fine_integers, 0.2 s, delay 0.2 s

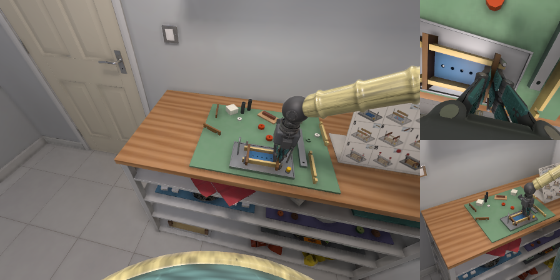R 653 -250 53, 1 0 -100, -20 -98 0, 8. Base. Camera 132 3 641, 71 3 -70, 5 -100 0
65257,-25047,5297,-31239,3109,-95,831,0,0,0

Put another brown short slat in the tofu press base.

65280,-25091,5262,-31236,3111,-96,2331,-6,1,-1
